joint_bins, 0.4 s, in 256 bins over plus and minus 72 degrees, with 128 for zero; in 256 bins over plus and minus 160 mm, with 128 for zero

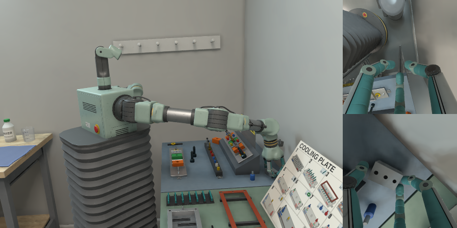R joints 83 61 -103 50 -103 73 -94, 537 -629 878, 17 -9 -98, -46 -89 0, 52, tips 0 -78 146, 11 6 147, -10 6 147. L joints 83 59 -81 130 -130 115 100, 379 260 985, 0 0 -100, 39 92 0, 23, tips 0 20 147, 17 -10 147, -17 -10 146. Torso joints 400. Base. Camera -593 -1238 1502, 62 74 -25, 76 -65 -6

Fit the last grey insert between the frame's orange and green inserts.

128 128 128 128 128 128 128 77 128 139 131 128 128 128 128 128 128 128 128 128 128 128 128 128 43 128 128 128 128 128 128 128 128 128 128 128 128 128
